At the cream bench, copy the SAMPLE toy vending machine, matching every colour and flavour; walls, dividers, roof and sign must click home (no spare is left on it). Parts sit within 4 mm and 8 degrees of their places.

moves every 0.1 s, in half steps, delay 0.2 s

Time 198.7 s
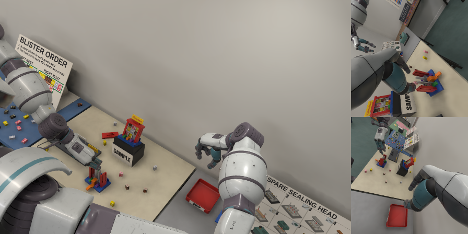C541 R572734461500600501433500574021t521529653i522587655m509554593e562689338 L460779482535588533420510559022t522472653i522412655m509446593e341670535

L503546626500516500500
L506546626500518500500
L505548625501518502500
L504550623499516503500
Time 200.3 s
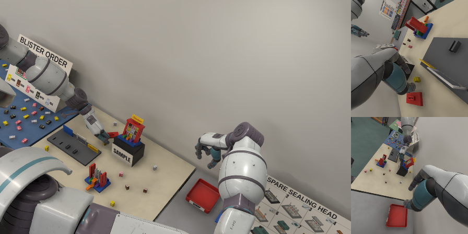C541 R572734461500600500433500574021t521529653i522587655m509554593e562689338 L461803540542588522439509579022t522472653i522412655m509446593e346677536

L501516502500502500500i501506500
L498522501500502500500t500496500i501506500
L498524501t501496500i501506500
L501520502t500496500i500506500
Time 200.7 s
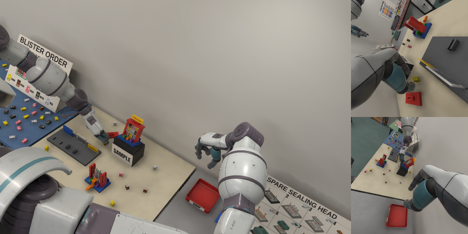C541 R572734461500600500433500574021t521529653i522587655m509554593e562689338 L462805540543588521440510580015t521467653i523418655m509446593e347680536

L502512499t500496500i500506500
Lt500496500i501506500
L500500500t500496500i501506500
Lt500496500i501506500
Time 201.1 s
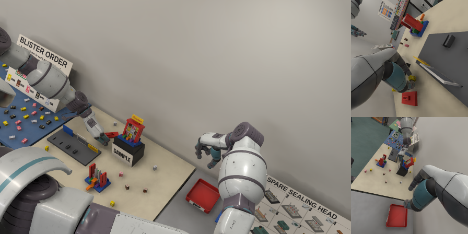C541 R572734461500600500433500574021t521529653i522587655m509554593e562689338 L462809541543588521441510580007t521463653i524425655m509446593e348682536

Lt500498499i500503499
Lt501494498i501506497m500500497
Lt501493498i501507497m500501496
Lt501492498
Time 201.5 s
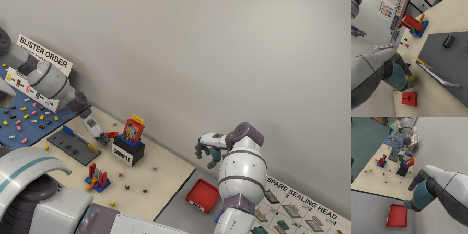C541 R572734461500600500433500574021t521529653i522587655m509554593e562689337 L461809540543588521441510580004t521462653i524428655m509446593e348682536

L500498500m500500496
L500494500m500500496
L499488496i501507498m500500496
L499472484500498500500m500500496
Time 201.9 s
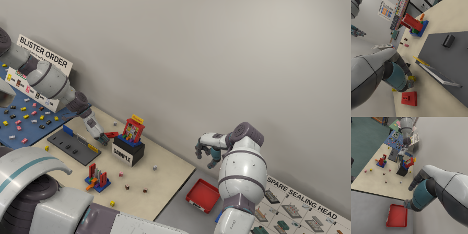C541 R572734461500600500433500574021t521529653i522587655m509554593e562689338 L461809541543588521441510580003t522461653i524428655m509446588e348682536

L498454468500496500500
L495434450500494500500m500500496
L494420431500492500500
L494412420500490500500m500499497
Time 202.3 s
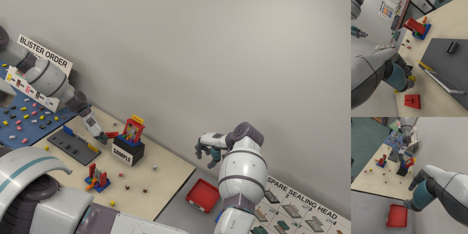C541 R572734461500600500433500574021t521529653i522587655m509554593e562689338 L461802536542588522439509579003t522461653i524428655m509446583e344674536

L494410417500488500500
L495414414498488501500
L495420411498488501500m500499499
L492440406500488500500
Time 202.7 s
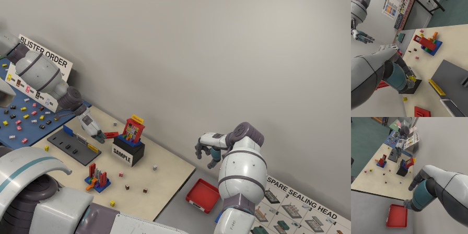C541 R572734461500600500433500574021t521529653i522587655m509554593e562689338 L460783520541587526433509573003t522461653i524428655m509445580e339659534

L493464401500488500500
L493494394500486500500
L492518389499486498500
L492536389499486498500
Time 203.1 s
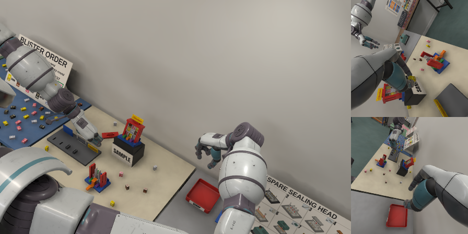C541 R572734461500600500433500574021t521529653i522587655m509554593e562689338 L459772499538588530426509567004t522461653i524428655m509444579e338655533

L494542395499486498500e528598513
L495548414499490498500e521610505
L495556436499494498500e507612500
L495566465500496500500
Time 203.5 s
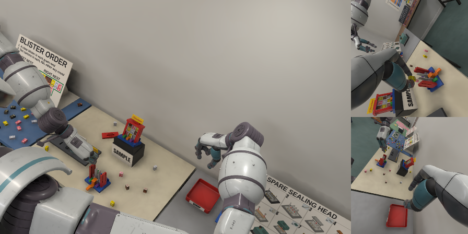C541 R572734461500600500433500574021t521529653i522587655m509554593e562689338 L457780477534588533419509558004t522461653i524428655m509444579e343675536

L500566486
L501562497
L499554498
L499536498
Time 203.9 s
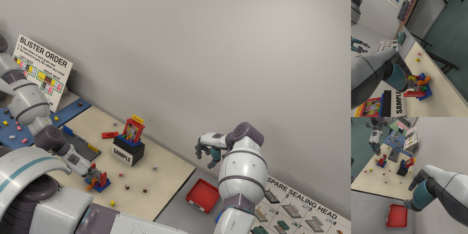C541 R572734461500600500433500574021t521529653i522587655m509554593e562689338 L457793470533588534418509556004t522461653i524428655m509444579e344692535

L500522500
L500512500
hold
hold
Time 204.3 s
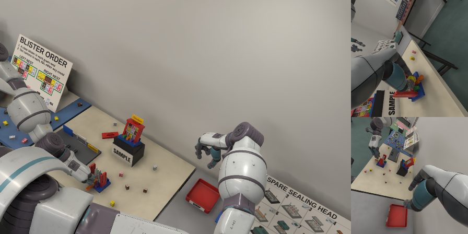C541 R572734461500600500433500574021t521529653i522587655m509554593e562689337 L457800470533588534418509556004t522461653i524428655m509444579e344697534

hold
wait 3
L503502501500498500500
L504504502502494499500
L508506504503492501500e516506502
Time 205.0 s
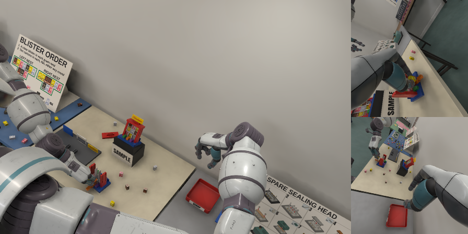C541 R572734461500600500433500574021t521529653i522587655m509554593e562689338 L457800470533588534418509556004t522461653i524428655m509444579e344698534

L508508504501492502500e520502501
L508510504e514506500
L505514504501498502500e506512498
L502512503e503510498
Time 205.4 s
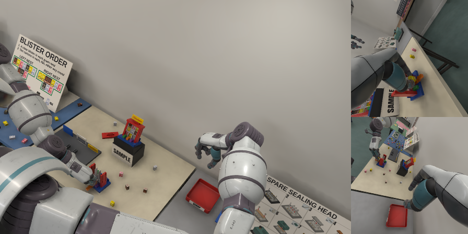C541 R572734461500600501433500574021t521529653i522587655m509554593e562689338 L459802471531588537415508552004t522461653i524428655m509444579e346699534

L504504507e502502499
L506502508e503496501
L507502510
L508500512
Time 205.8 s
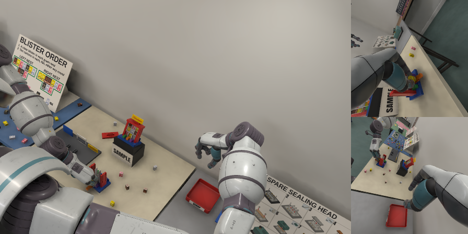C541 R572734461500600500433500574021t521529653i522587655m509554593e562689338 L459804473530588537415508552004t522461653i524428655m509444579e347700534

L506500508
hold
hold
hold
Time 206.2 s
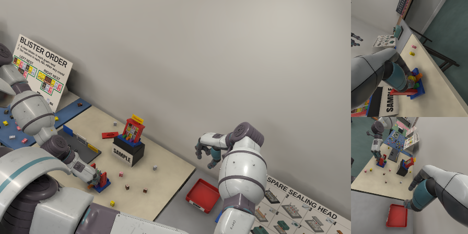C541 R572734461500600500433500574021t521529653i522587655m509554593e562689338 L460804474530588537415508552004t522461653i524428655m509444579e347699534

L500500500t501495499i501505499
Lt500498500i500502500
Lt500501500i500499500
hold
Lt500501500
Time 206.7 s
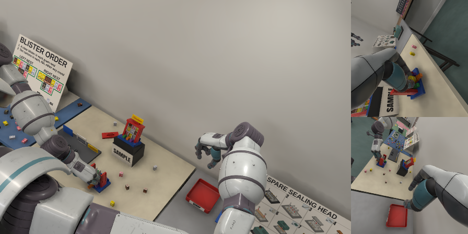C541 R572734461500600500433500574021t521529653i522587655m509554593e562689338 L460804474530588537415508552005t521461653i524428655m509444579e347699534

Lt500501500i500499500
Lt500503500i499497500
Lt500505500i499495500
Lt500503500i499494500m500500502
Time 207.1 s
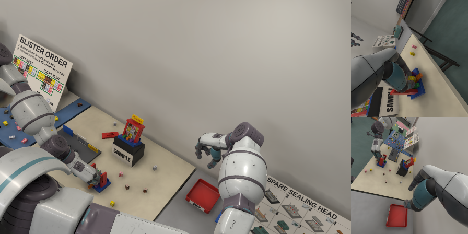C541 R572734461500600500433500574021t521529653i522587655m509554593e562689338 L460803474530588537415508552008t521463653i524426655m509444579e347699534

Lt500501500m500499505
Lt500498500m500501505
Li500499500m500501509
Lm500501505
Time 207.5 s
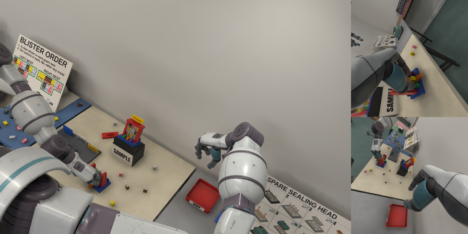C541 R572734461500600500433500574021t521529653i522587655m509554593e562689338 L460804474530588537415508552013t521466653i523420655m509444583e347699534

Lm499498504
Lm499500503
Lm500500503
Lm500500502
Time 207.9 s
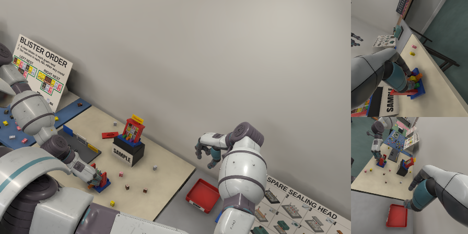C541 R572734461500600500433500574021t521529653i522587655m509554593e562689338 L460803474530588537415508552012t521464653i523420655m508445590e347699534

L499500498m500500502
L494498495
L489498488
L479498480
L469498475
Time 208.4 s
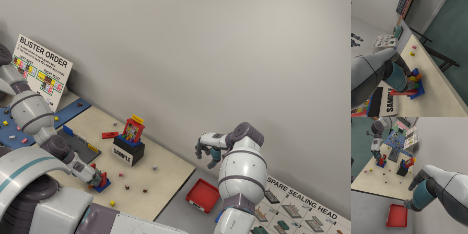C541 R572734461500600500433500574021t521529653i522587655m509554593e562689338 L459803473530588537415508552012t521464653i523420655m508445592e347700534

L460504476
L456512481
L462520490e449534486
L475522495e457532486
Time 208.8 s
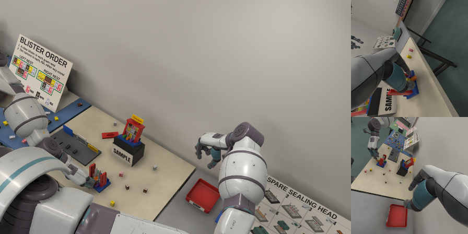C541 R572734461500600500433500574021t521529653i522587655m509554593e562689338 L452804468530588537415508552012t521464653i523420655m508445592e340703532

L489520502e479522490
L503512508
L508510512
L512502514
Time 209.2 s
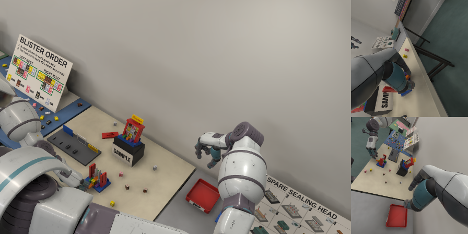C541 R572734461500600500433500574021t521529653i522587655m509554593e562689337 L448808469530588537415507552012t521464653i523420655m508445592e334708530

L513498515
L511498517
L512500518
L513500515
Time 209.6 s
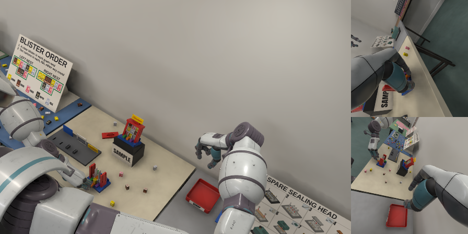C541 R572734461500600500433500574021t521529653i522587655m509554593e562689338 L451808472530588537415507551012t521464653i523420655m508445592e335707531

L511500512
L506500508
hold
hold
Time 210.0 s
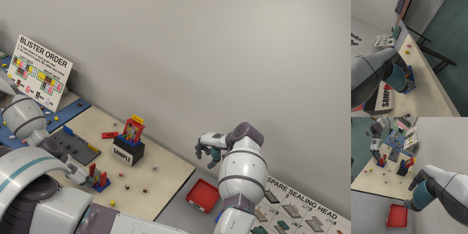C541 R572734461500600500433500574021t521529653i522587655m509554593e562689338 L453808474530588537415508552012t521464653i523420655m508445592e336706531

L500500500
hold
Lt500501500i500499500
L498498497t500505500i499495500
L496494493i499493499
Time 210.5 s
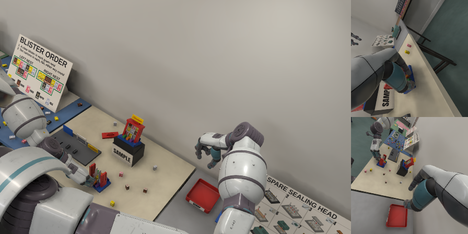C541 R572734461500600500433500574021t521529653i522587655m509554593e562689338 L453808475530588537415508552012t521464653i523420655m508445592e336706531

L494486492i499495500
L493474490e502478506
L497462485498506501500i500501500
L506454477497514502500i500501500
